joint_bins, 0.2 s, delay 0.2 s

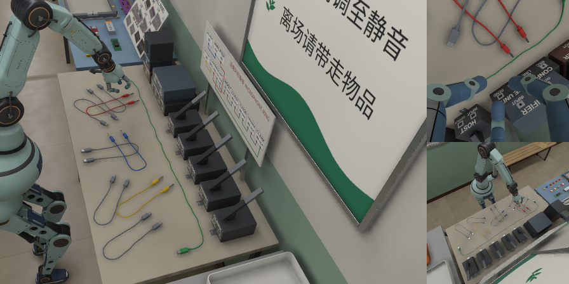R joints -22 11 122 10 13 -19, 441 205 168, 37 24 -90, 78 45 44, 32, tips 0 -24 147, 21 12 147, -21 12 147. Torso joints 258. Base. Camera 128 -1348 1358, 34 64 -69, 93 -36 13

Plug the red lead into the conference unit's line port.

113 144 138 149 78 180 58 128 128 128 128 128 128 128 128 128 128 128 128 128
